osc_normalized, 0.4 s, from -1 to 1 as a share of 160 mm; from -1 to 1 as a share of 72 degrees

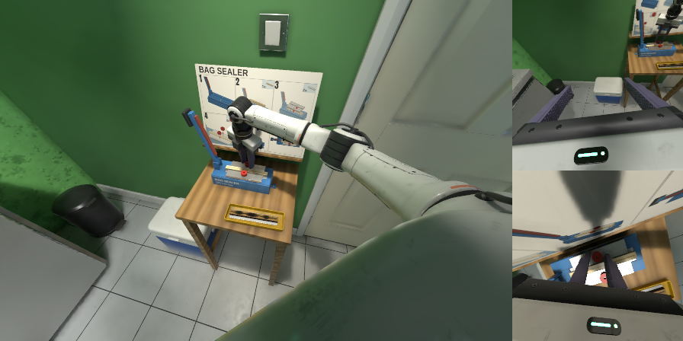R 622 -247 91, 13 -12 -98, -93 -35 -9, 34. L 383 427 340, 76 -37 -54, -46 -89 -4, 128. Base. Head -28 46. Camera 141 -37 582, 62 -32 -72, -46 -89 0

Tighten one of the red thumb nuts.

[-0.001, 0.000, 0.001, -0.084, 0.084, 0.700, 0.48, 0.000, 0.000, 0.000, 0.000, 0.000, 0.000, -1.00, 0.000, 0.000, 0.000, 0.000, 0.000]
